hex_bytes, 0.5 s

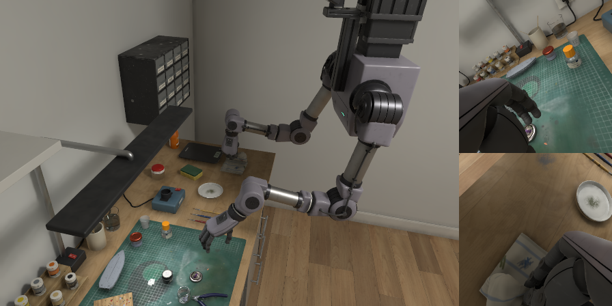R 62 895 1481, 17 82 54, -24 57 -79, 0, tips 15 37 124, 21 50 126, 5 49 125, -11 47 122, -28 48 109. L -12 857 844, 0 100 0, 99 0 15, 55, tips 15 -11 124, 24 -82 125, 5 -82 126, -14 -82 122, -36 -83 109. Base. Camera 960, 2 51 86, 100 -4 0

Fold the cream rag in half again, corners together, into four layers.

8029B48819DA7FF7F5FFF8008008008008008008008008008008008008008008008008008008008008006C6800800800800800800800800800800800800800800800800800800
